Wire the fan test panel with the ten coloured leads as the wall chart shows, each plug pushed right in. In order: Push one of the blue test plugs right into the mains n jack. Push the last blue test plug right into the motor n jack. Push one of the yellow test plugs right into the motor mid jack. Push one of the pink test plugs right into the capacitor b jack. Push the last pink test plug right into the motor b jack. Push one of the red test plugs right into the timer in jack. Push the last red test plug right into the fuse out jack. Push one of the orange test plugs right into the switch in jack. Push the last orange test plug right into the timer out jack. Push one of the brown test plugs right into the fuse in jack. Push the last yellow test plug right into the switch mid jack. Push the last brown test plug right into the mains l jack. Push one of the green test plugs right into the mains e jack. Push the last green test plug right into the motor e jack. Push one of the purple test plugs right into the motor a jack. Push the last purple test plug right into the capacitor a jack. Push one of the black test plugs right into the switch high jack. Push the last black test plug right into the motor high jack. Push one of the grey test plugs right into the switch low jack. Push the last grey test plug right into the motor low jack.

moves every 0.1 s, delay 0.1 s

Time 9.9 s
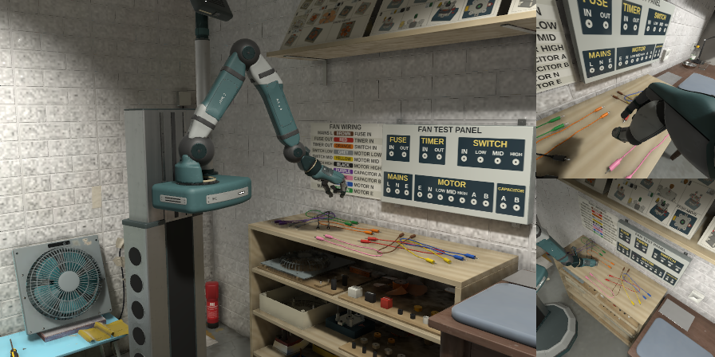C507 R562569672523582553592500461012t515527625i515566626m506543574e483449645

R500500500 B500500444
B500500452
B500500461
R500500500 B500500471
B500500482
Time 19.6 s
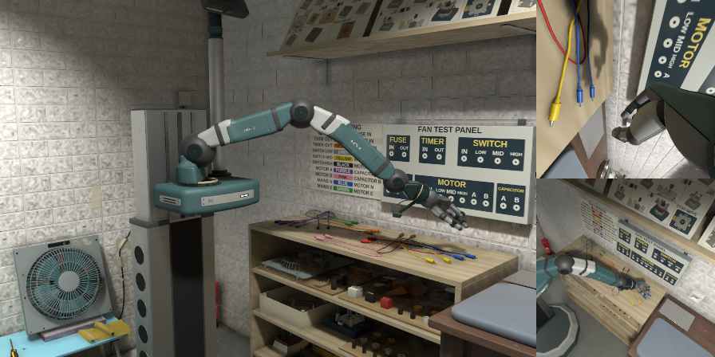C507 R645581605555558440574500568012t515527625i515566626m506543574e526496621

hold
hold
hold
hold
R503506505500499500500
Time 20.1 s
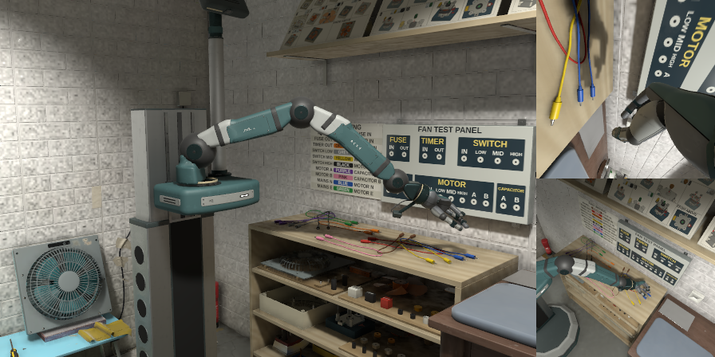C507 R645582605555559440574500567012t515527625i515566626m506543574e526496621

R507513511500498500500
R510521516500498500500
R512526519500497500500
R513526518500497500500
R512525515500498500500
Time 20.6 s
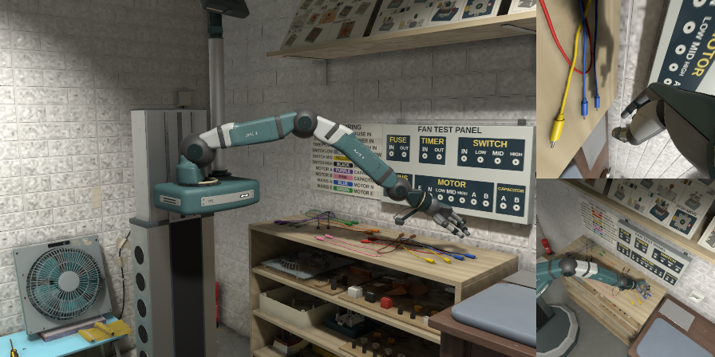C507 R649590611556559442572500570012t515527625i515566626m506543574e529505623

R509521511500498500500
R506515508
R503508504
R501503502
hold
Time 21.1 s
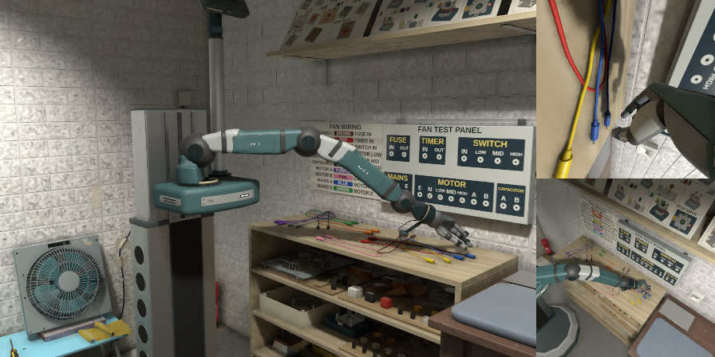C507 R654600616558559443570500571012t515527625i515566626m506543574e531518625

hold
R503508501
R505516501
R504518501
R501514501
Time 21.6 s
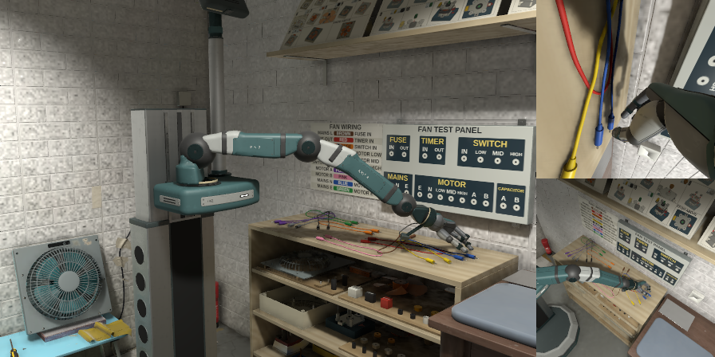C507 R655603616558559444570500572012t515527625i515566626m506543574e531523625

R500507501
hold
R500500500
hold
Rt501507500i501494500
hold
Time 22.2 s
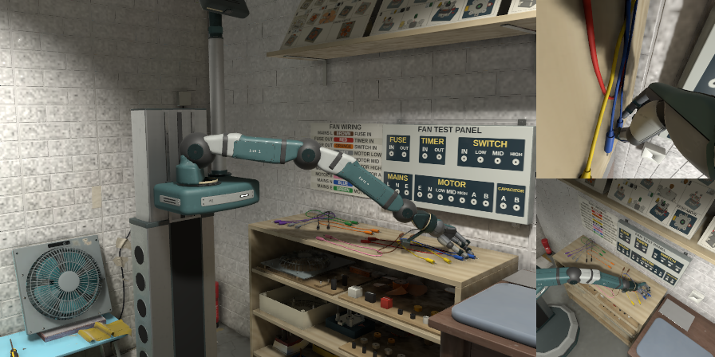C507 R656607617558559444570500572012t515527625i515566626m506543574e531528625

Ri500494500
Rt500506500i500493500
Rt500505500i501493500
hold
Rt500506498i501493497
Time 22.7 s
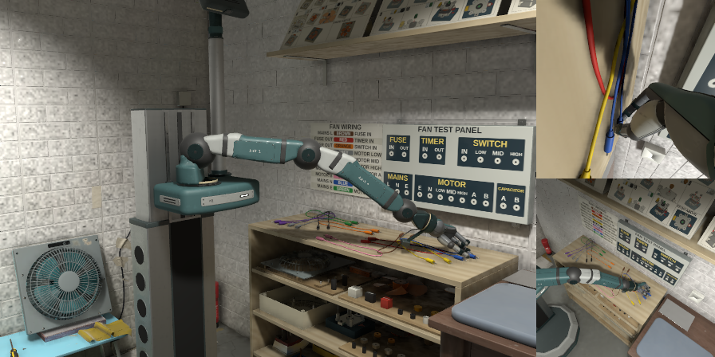C507 R656607617558559444570500572002t515534625i515559627m506543574e531528625

Rt501511496i502488495m500500497
Rt502515494i503484493
Rt502511496i502489496m500500497
Rt502512496i502489496m500500497
Rt502513495i502487495m500500497
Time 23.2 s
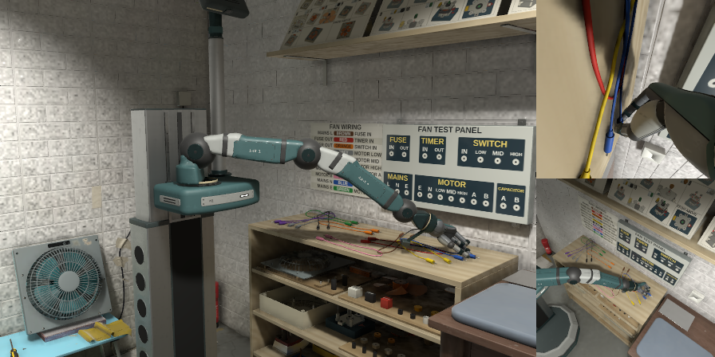C507 R656607617558559444570500572000t515535624i516557626m506544571e531528625

Rt502515495i502486495m500500497
R500500500m500500497
R499495501t502513496i502487496m500500497
R498490501t502512496i502489496m500500497
R498484501500500500500t501507498i501493498m500500497
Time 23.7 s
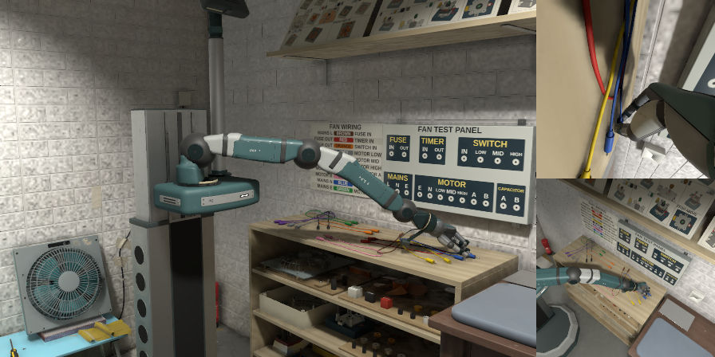C507 R656606617558559444570500572000t515535624i516557626m506544567e531527625

R499483501i501494498m500501498
R500489501
hold
R500499500
hold
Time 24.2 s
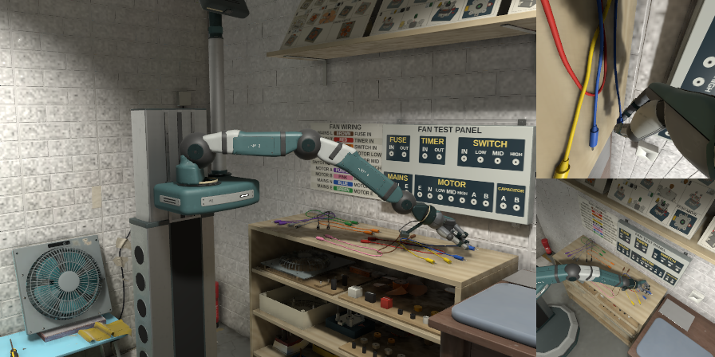C507 R655601617558559444570500572001t515535624i516557626m506545564e531520626

R499498499
R495493497498499499500
R492487496495498498500
R490487497491496497500
R490491499487494496500
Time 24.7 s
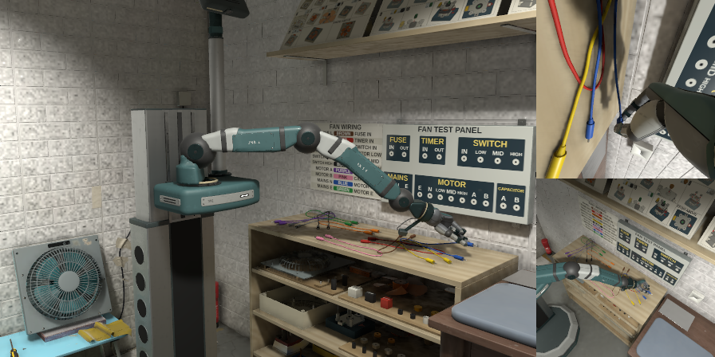C507 R653597616561555442568502573001t515535624i516557626m506545564e531515625

R491494500485493495500
R491494500484493494500
R491495501484493494500
R492496501484493494500
R492497501484494494500
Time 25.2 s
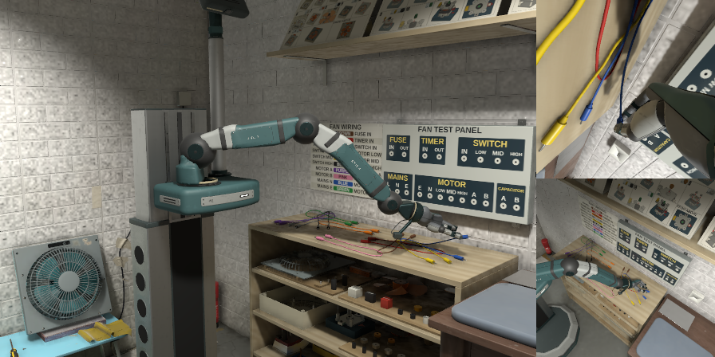C507 R648592617573531439558518579001t515535624i516557626m506545564e530508626

R492496501483494494500
R492495501483494495500
R491495501483495495500
R490495501483495495500
R490494502483495495500
